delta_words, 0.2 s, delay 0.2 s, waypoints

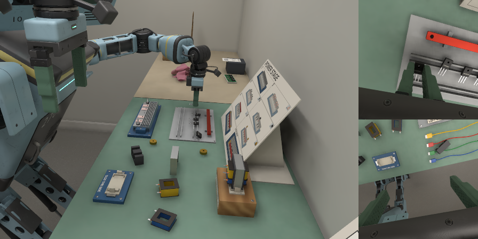R -183 180 463, 0 100 0, -7 0 -100, 110. L 92 475 1151, 0 100 0, -5 0 -100, 16. Base. Camera 523, 2 44 90, 100 -5 0

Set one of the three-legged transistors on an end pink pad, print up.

R left 1 L left 84 up 18 near 10 tipaway 0 close 1 B500500500
